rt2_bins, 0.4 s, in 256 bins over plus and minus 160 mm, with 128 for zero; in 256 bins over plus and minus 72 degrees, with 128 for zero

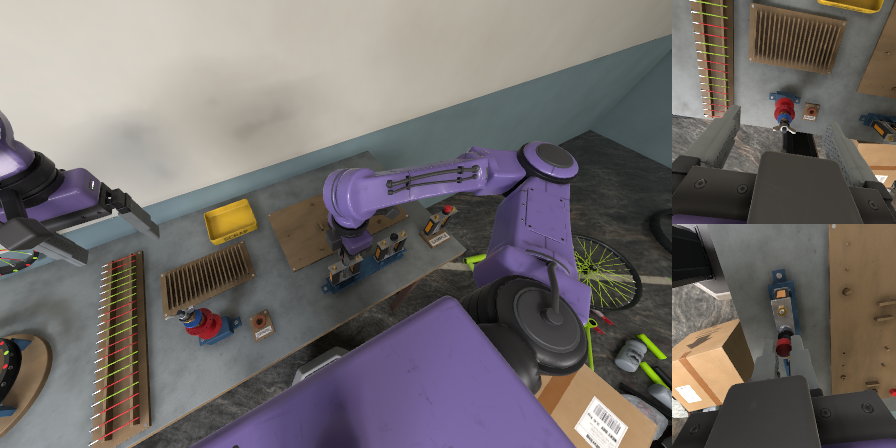R 323 -168 154, 0 0 -100, 100 4 0, 17. L 442 201 312, 0 0 -100, 0 -100 0, 94. Base. Head -27 55. Camera 115 -33 626, 52 -26 -82, -45 -89 0

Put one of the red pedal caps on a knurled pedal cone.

0 129 127 121 128 128 128 228 128 128 128 128 128 128 0 128 128 128 128 128
